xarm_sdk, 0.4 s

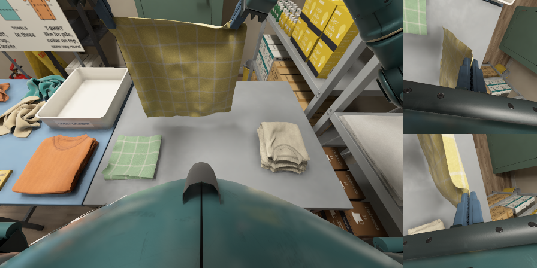R 551 -81 1199, 54 23 -81, 84 -6 54, 2. L 555 218 1199, 37 -1 -93, 93 0 37, 2. Base. Head 0 53. Camera 104 0 1345, 61 0 -79, 0 -100 0
right.set_servo_cartesian([551.2, -81.2, 1199.4, 146.3, -13.3, 94.6])
right.set_gripper_position(15)
left.set_servo_cartesian([555.0, 217.6, 1198.7, 158.3, 0.7, 89.5])
left.set_gripper_position(15)
base.move(0.0, 0.0, 0.0)
head.move(0.0, 52.6)

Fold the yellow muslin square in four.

right.set_servo_cartesian([552.9, -124.5, 1198.0, 147.8, -13.3, 94.7])
right.set_gripper_position(0)
left.set_servo_cartesian([555.3, 174.7, 1198.2, 159.3, 2.3, 89.4])
left.set_gripper_position(0)
